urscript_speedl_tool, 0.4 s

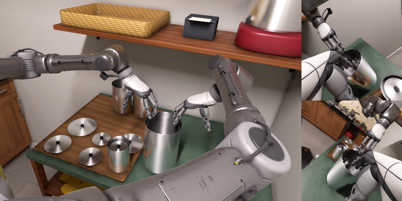R 176 488 628, 0 100 0, -93 0 38, 104, tips 9 -10 133, 25 113 135, 6 113 135, -11 113 132. L -27 490 708, -1 100 0, -93 -1 38, 104, tips 9 11 133, 24 -107 136, 6 -112 136, -12 -113 131. Base. Camera 733, 3 52 85, 100 -5 0

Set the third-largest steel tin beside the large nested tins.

speedl(in_tool([-0.004, -0.020, -0.021, 0.00, 0.00, 0.00]), a=5) # right
rq_move(0) # right
set_thumb([0.000, 0.000, 0.000]) # right
set_index([0.000, 0.000, 0.000]) # right
set_middle([0.000, 0.000, 0.000]) # right
set_ring([0.000, 0.000, 0.000]) # right
speedl(in_tool([-0.019, 0.019, 0.002, 0.03, -0.02, -0.10]), a=5) # left
rq_move(17) # left
set_thumb([0.003, -0.017, 0.002]) # left
set_index([-0.001, 0.009, 0.002]) # left
set_middle([0.000, 0.009, 0.000]) # left
set_ring([0.003, 0.008, 0.000]) # left
set_base([0.000, 0.000, 0.000])
